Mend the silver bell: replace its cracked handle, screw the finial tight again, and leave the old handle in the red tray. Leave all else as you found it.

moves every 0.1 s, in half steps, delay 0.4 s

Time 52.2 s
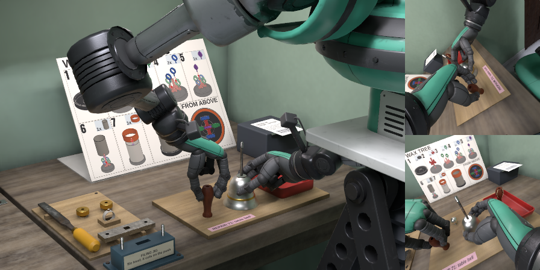C519 R520637575421561504504499600042t517518624i524574626m507577625r490543556l478542551e618586496 L501634560500600500416500446021t515471624i524435625m507434625r490459566l479461560e468552475

L499470502t500491498r500500497l501500497
L500448504t500494499r500500497e480472497
L504432506t500495499i500502499m500504499l501499498
L506414507r500500497l500500498
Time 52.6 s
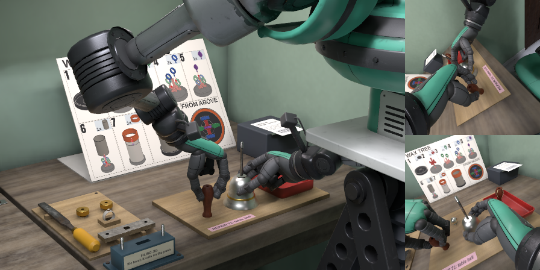C519 R519637575421561504504500600042t516518624i524574626m507577625r490543556l478542551e618586496 L501634560500600500416500446018t516469624i523437625m506435625r490460564l479461558e467552474

L510400508l500500498
L512390513r500500497l500500498
L517390517t500493498m500505498l500499498e485454512
L531406531r500499498e497460531
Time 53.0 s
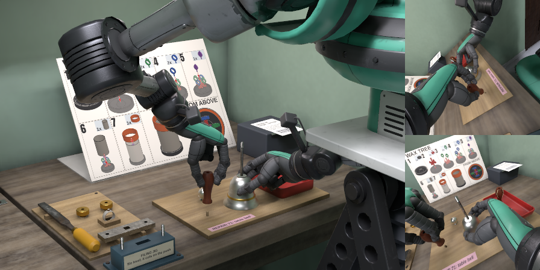C519 R519637575421561504504500600042t516518624i524574626m507577625r490543556l478542551e618586496 L501623560500600501416500446018t515469624i523437625m506435625r490460561l479460555e463546473

L552426545t499494499m500504499l500499499e512470549
L566460557r499499499l500499499
L570488560r499499499
L553516547t500493498i500503500m500505498
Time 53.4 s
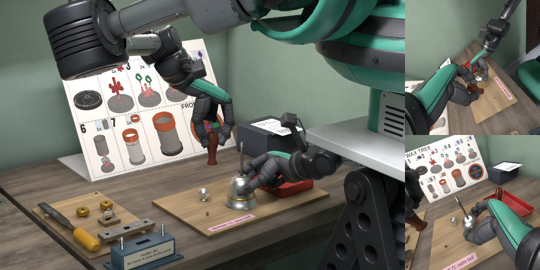C519 R519637575421561504504500600042t516518624i524574626m507577625r490543556l478542551e618586496 L504604562500600501416500446018t515469624i523437625m506435625r491460558l479460553e460540473

L528528528t501492498m500506498r500498499
L507526509
L499516502t500494498m500505498
hold
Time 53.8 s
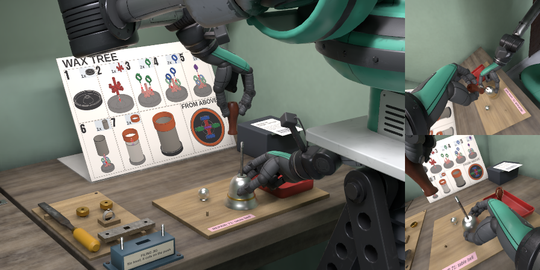C519 R520637575421561504504500600042t516518624i524574626m507577625r490543556l478542551e618586496 L517595573500600500416500447018t515469624i523437624m506434626r490459557l478459552e467537487

L499502502
Li499502499
hold
hold
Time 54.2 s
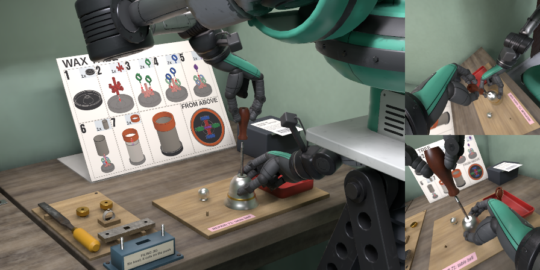C519 R519637575421561504504500600042t516518624i524574626m507577625r490543556l478542551e618586496 L519599575500600500416500446018t515469624i524437625m506435625r490457556l478459551e468539488

L497504497503500497500
L496506494505500493500
L495512496
L498514499
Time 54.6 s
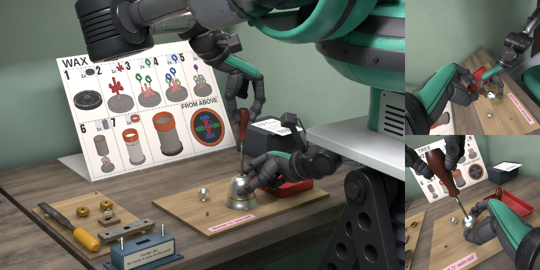C519 R520637575421561504504500600042t516518624i524574626m507577625r490543556l478542551e618586496 L519599575500600500416500446018t515469624i523438625m506435625r490457556l478459551e468539488

L501518503
L501524503
L499544502
L497562501e514522503
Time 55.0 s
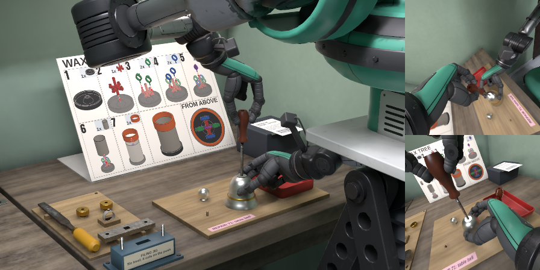C519 R519637575421561504504500600042t516518624i524574626m507577625r490543556l478542551e618586496 L519600575503600503416504446018t515469624i523437625m506435625r490457556l478459551e467540486

L500568500e518524504
L499562502e518524504
L499544502e514518503
L500528500
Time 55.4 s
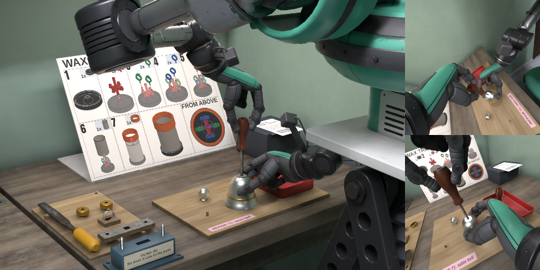C519 R520637575421561504504500600042t516518624i524574626m507577625r490543556l478542551e618586496 L519607575503600502416504446018t515469624i523437625m506435625r490457556l478459551e470544486

hold
L499504502t501493499
hold
Rt496516497i499493498
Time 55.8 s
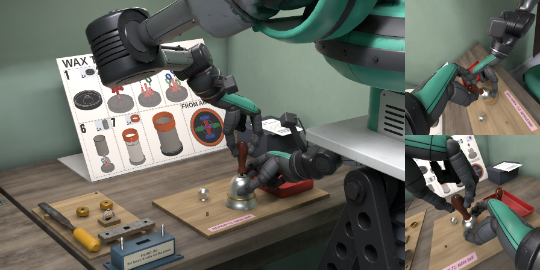C519 R519637575421561504504500600042t516518624i524574626m507577625r490543556l478542551e618586496 L519618575503600502416504446018t514469624i523438625m506435625r490457556l478459551e472547487

hold
Lt500496499i500501500m500502499
L499498502t499500500i500501500m500501500
L499496502t500501500i500499500m500499500
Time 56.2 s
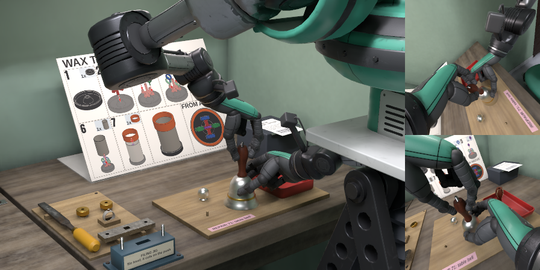C519 R520637575421561504504500600042t516518624i524574626m507577625r490543556l478542551e618586496 L519619575503600502416504446018t515469624i523438625m506435625r490457556l478459551e473548487

L499494502t500502500i500498500m500498500
L498486499t500502500i500497500m500497500
L498470499t500503500i500497500m500497500
L495454502t500506500i500495500m500496500r500501502l500501502
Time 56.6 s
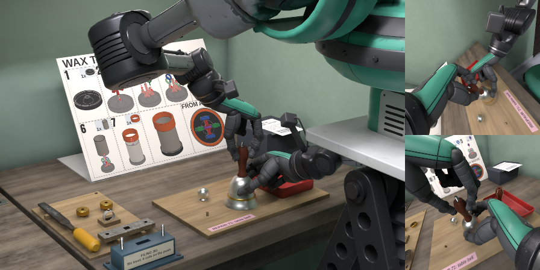C519 R520637575421561504504500600042t516518624i524574625m507577625r490543556l478542551e618586496 L519619575503600502416504446019t515470624i523437625m506435625r490457556l478459551e473548487

L492442505497498501500m500498500r500502506l500502505
L478452509493490506500i500496501r500501505
L460474515489480513500r500501503
L448498519485472518500r500500502l501500502
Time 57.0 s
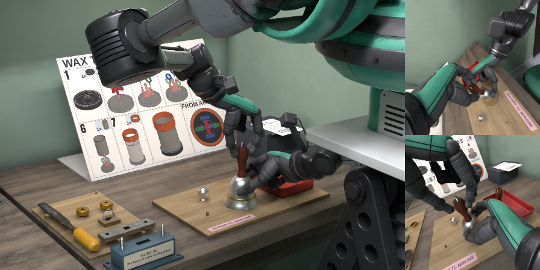C519 R519637575421561504504500600042t516518624i524574625m507577625r490543556l478542551e618586496 L519614575503600503416504446025t514473625i523434625m506431625r490457556l478459551e471545486

L446508520482468519500r500500502e504472523
L447514521482468519500t501500500r500500502l500500502e508472524
L451522518484470520500r500500502l500500502
L460540515487476517500r500500502
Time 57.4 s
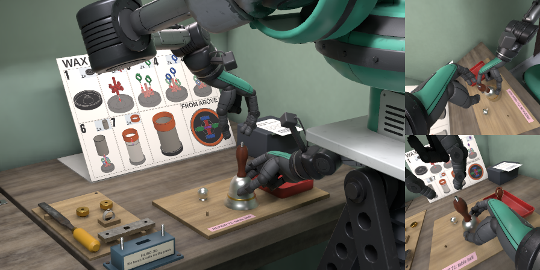C519 R520637575421561504504500600042t516518624i524574625m507577625r490543556l478542551e618586496 L513607576497600497421496439033t514477625i523429626m506430625r490459562l478461556e469540488

L468560512492486510500
L478582507r500501501
L488598504r500501501
L497592503
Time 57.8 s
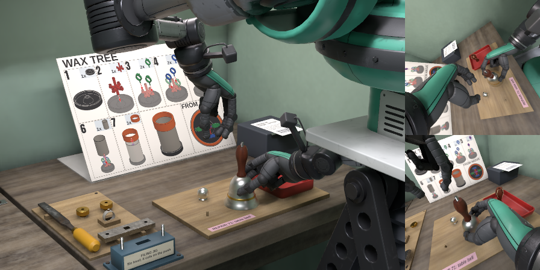C519 R519637575421561504504500600042t516518624i524574625m507577625r490543556l478542551e618586496 L503610579487598484437479425033t515477625i523429626m506430625r490459564l478461559e472537493

L499570502
L501542503
L499522502
L499508502
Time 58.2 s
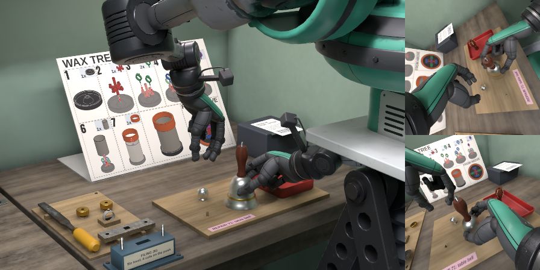C519 R519637575421561504504500600042t516518624i524574625m507577625r490543556l478542551e618586496 L499627580485597480441475423033t515477625i523429626m506430625r490460566l478461559e479545496

hold
hold
hold
L499514502
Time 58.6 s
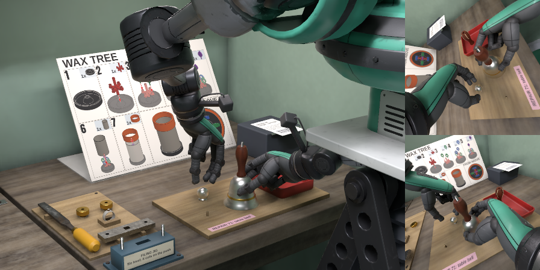C519 R520637575421561504504500600042t516518624i524574625m507577625r490543556l478542551e618586496 L499635580485597481441476423033t515477625i523429626m506430625r490460566l478461559e482548497

L499526502
L500532500
L499528502t500497500i501504500m500503500
L499522502t500494500i501506500m500505500
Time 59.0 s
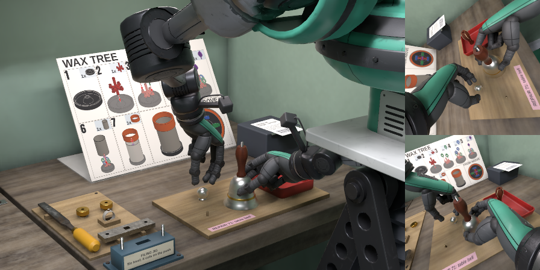C519 R519637575421561504504500600042t516518624i524574625m507577625r490543556l478542551e618586496 L499635580485597481441476423033t515477625i523429626m506430625r490460566l478461559e483548497

L501516503i500507500m500505500
Lt500495500i500505500m500505500
Lt500498499i500503499m500501499
Lt500494499i500504499m500503499r500500499l500500499
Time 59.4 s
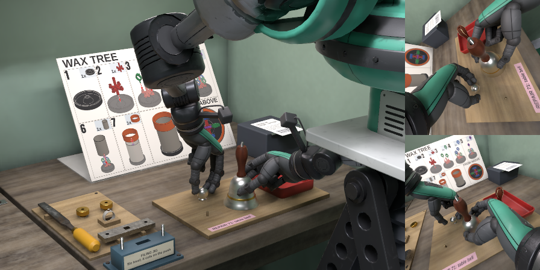C519 R519637575421561504504500600042t516518624i524574625m507577625r490543556l478542551e618586496 L499641580485597481441476423028t515475625i524432626m506432625r490460566l478461559e487551498

Lt501490497i499505498m500504498r500500497l501500497
hold
L499490502i499505499m500505499r500500497
L500474500i499505499r500500497l501500498e476482495
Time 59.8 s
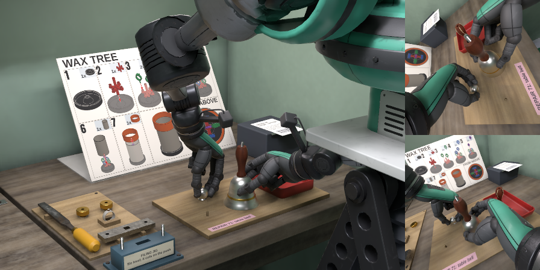C519 R519637575421561504504500600042t516518624i524574625m507577625r490543556l478542551e618586496 L499642580485597481441476423020t515471624i524437625m506435625r490460566l478461559e488551499

L497454501500488500500t500491498l500500498
L496440500500466500500m500505498r500500497l500500498
L496428500500442500500r500500497l500500498
L497418501501422498500t501490497i499505498l500499498
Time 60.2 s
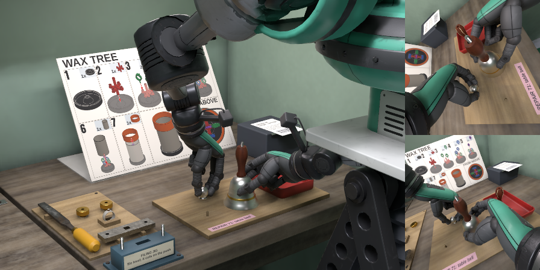C519 R520637575421561503504500600042t516518624i524574625m507577625r490543556l478542551e618586496 L499640580485597481441476423018t516470624i524438625m506436625r490460562l479461556e486550498

L499412502501410498500r500499498l500499498
L502412501501400498500
L508416501500394500500
L518430498500386500500r499499499l500499499
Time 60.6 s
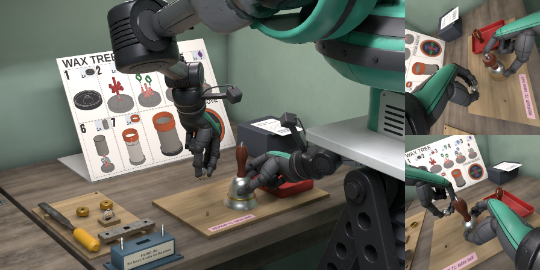C519 R519637575421561503504500600042t516518624i524574625m507577625r490543556l478542551e618586496 L499626580492597477470476408018t515470624i524438625m506436625r491460559l479460553e475542494

L529450496500382500500
L537466492501378498500
L542474490501378498500r500499499e548510543
L543484488500378500500e559514548
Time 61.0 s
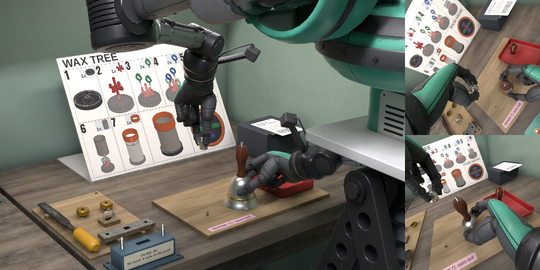C519 R519637575421561504504500600042t516518624i524574625m507577625r490543556l478542551e618586496 L501610579509597478538476410018t515470624i524438625m506436625r490459557l478459552e471536493

L543492488498380499500e568520547
L543502486499380497500e574528542
L543506488499380497500e577530535
L538512489498388499500e572526529
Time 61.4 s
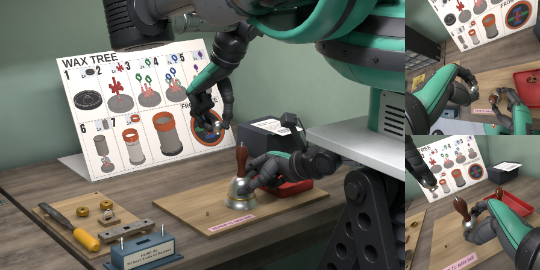C519 R519637575421561504504500600042t516518624i524574625m507577625r490543556l478542551e618586496 L509603578523597494592477467017t515470624i524438625m506436625r490458556l478459551e478538500

L531514490498400499500e557508525
L519512494500424500500e535492521
L507510498500446500500e518486515
L500510500500470500500e509488510
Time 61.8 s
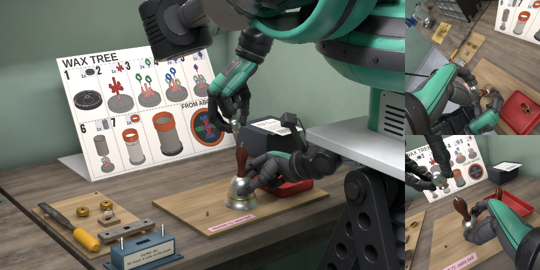C519 R520637575421561504504500600042t516518624i524574625m507577625r490543556l478542551e618586496 L517604576522597512587476544017t515470624i524438625m506436625r490458556l478459551e492543506

L497508501e502490505
Le497492501
hold
hold
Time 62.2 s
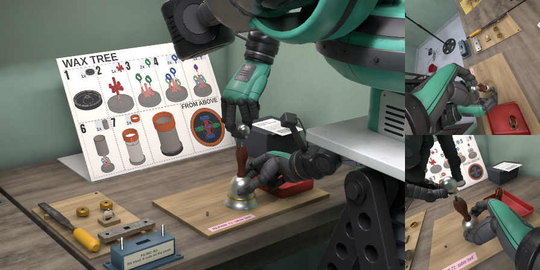C519 R520637575421561504504500600042t516518624i524574625m507577625r490543556l478542551e618586496 L519607575515597519561476575017t515470624i524438625m506436625r490458556l478459551e498542510

hold
Rt497516498i498493499m500490498 L499504502
L497508501t501487496i499506498m499507497r500499499e499494502
L498512499t501486496i499507498e497492501
L497510501m500508497e499492502
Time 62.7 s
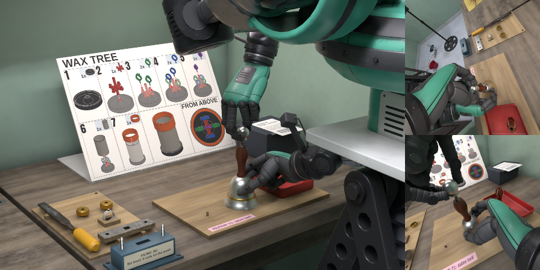C519 R520637575421561504504500600042t516518624i524574625m507577625r490543556l478542551e618586496 L519607575515597519561476575017t515470624i524438625m506436625r490458556l478459551e497541510

L499512502
L499510502500504500500
L497508501500524500500
L499502502498548499500
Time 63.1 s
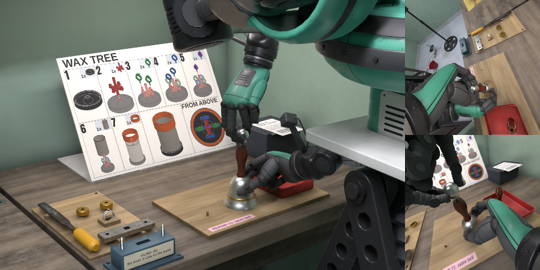C519 R520637575421561503504500600043t516518624i524574625m507577625r490543556l478542551e618586496 L519609575515597519561476575017t515469624i524438625m506437625r490457556l478459551e497540510

L499502504498582499500
L498504506498606499500
L498504506498620499500
L498504506497622501500
